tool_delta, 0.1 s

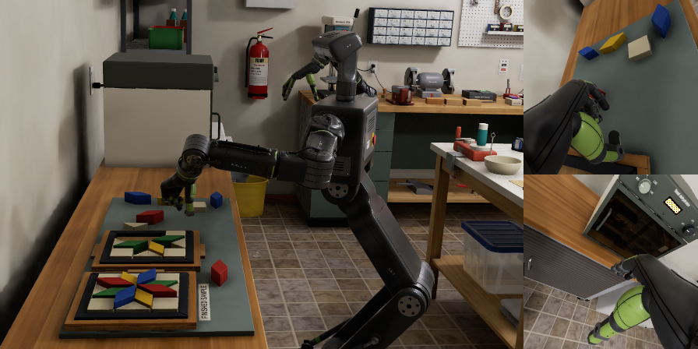R 161 354 2502, 1 100 0, -100 1 6, 96, tips 15 -12 123, 21 106 124, 4 106 125, -13 107 122, -28 104 102. L -189 560 1686, 0 100 -1, 53 -1 -85, 21, tips 16 -21 106, 17 -72 108, 6 -44 74, -10 -40 65, -21 -39 59. Base. Camera 615, 1 25 97, 100 -4 0

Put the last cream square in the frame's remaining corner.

R500500500500500500500t500500500 L540452499500501520500t500500500i500500500m500500500r500500501l501500501
